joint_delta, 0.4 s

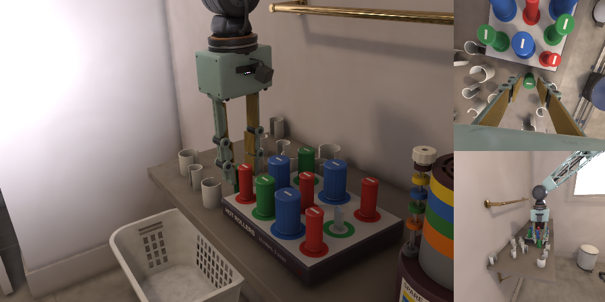R joints 6 61 66 0 53 79, 1017 -107 68, 0 0 -100, -100 -9 0, 46. Torso joints 154. Camera 635 -748 439, 44 80 -41, 86 -51 -7

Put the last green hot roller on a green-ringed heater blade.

R500499501500499500454
